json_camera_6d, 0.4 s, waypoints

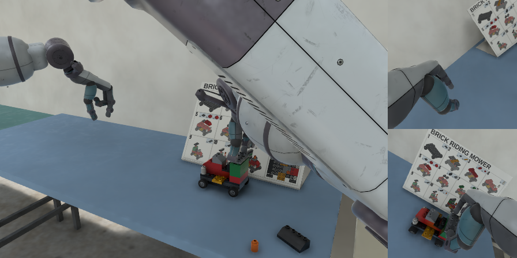R 130 77 838, -6 94 34, 51 -26 82, 33, tips 23 22 139, 24 94 139, 9 56 79. L -341 -56 1087, 0 95 31, -64 24 -73, 20, tips 21 -30 153, 23 -86 155, 9 -54 93. Base. Camera 447, -1 -95 -31
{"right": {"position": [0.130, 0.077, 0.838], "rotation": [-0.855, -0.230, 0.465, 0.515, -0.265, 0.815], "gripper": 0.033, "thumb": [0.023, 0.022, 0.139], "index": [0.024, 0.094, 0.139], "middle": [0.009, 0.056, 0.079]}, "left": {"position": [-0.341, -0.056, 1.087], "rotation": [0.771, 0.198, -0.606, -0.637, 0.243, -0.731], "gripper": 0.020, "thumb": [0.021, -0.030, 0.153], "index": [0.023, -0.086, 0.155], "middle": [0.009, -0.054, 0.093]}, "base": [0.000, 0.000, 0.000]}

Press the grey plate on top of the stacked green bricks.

{"right": {"position": [0.130, 0.077, 0.838], "rotation": [-0.855, -0.230, 0.465, 0.515, -0.264, 0.816], "gripper": 0.034, "thumb": [0.023, 0.021, 0.140], "index": [0.024, 0.095, 0.140], "middle": [0.009, 0.056, 0.079]}, "left": {"position": [-0.341, -0.056, 1.087], "rotation": [0.771, 0.198, -0.606, -0.637, 0.243, -0.731], "gripper": 0.020, "thumb": [0.021, -0.030, 0.153], "index": [0.023, -0.086, 0.155], "middle": [0.008, -0.054, 0.093]}, "base": [0.000, 0.000, 0.000]}
